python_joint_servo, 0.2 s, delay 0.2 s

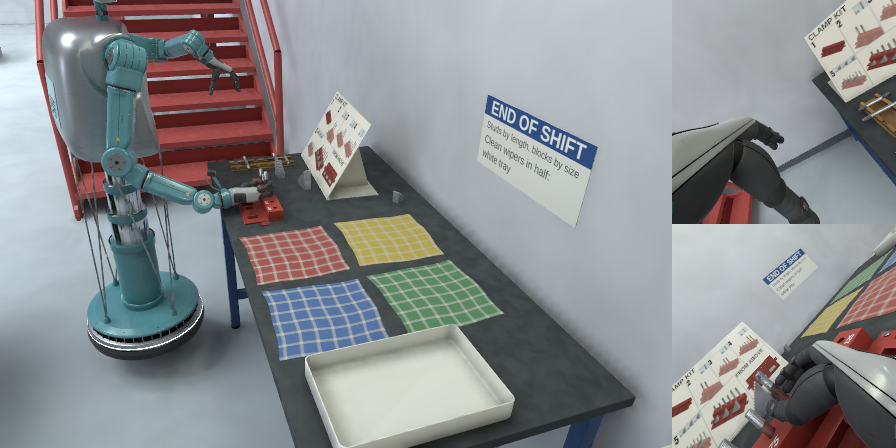R joints -18 8 27 81 -26 32 128, 385 -424 65, 88 47 0, 47 -88 0, 22, tips 15 28 124, 21 65 125, 4 65 125. L joints 70 31 -69 118 38 -97 73, 473 98 249, 0 0 -100, -100 0 0, 96, tips 15 12 123, 21 -106 124, 4 -106 125. Torso joints 395. Base. Camera -324 -1927 834, 49 72 -49, 84 -55 2
right.servo_j([-0.309, 0.132, 0.465, 1.419, -0.451, 0.552, 2.241])
right.gripper.move(0.022)
right.move_thumb(0.015, 0.028, 0.124)
right.move_index(0.021, 0.065, 0.125)
right.move_middle(0.004, 0.065, 0.125)
left.servo_j([1.217, 0.547, -1.202, 2.051, 0.669, -1.696, 1.268])
left.gripper.move(0.096)
left.move_thumb(0.015, 0.012, 0.123)
left.move_index(0.021, -0.106, 0.124)
left.move_middle(0.004, -0.106, 0.125)
torso.move(0.395)
base.move(0.000, 0.000, 0.000)

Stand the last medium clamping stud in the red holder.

right.servo_j([-0.315, 0.135, 0.467, 1.423, -0.449, 0.552, 2.244])
